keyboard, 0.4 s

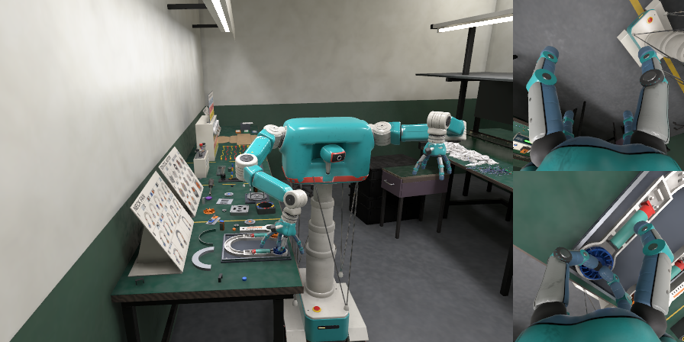R 71 687 1195, -29 96 -2, -6 0 100, 7, tips 0 -10 111, 67 0 123, 0 11 111, -92 0 111. L 715 444 1371, 0 100 0, -100 0 -4, 126, tips 0 73 123, 73 0 123, 0 -73 123, -73 0 123. Base. Camera 1516, -1 30 96, 100 2 0

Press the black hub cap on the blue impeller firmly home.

R> d1 f2 l3 x7 index -4 0 1
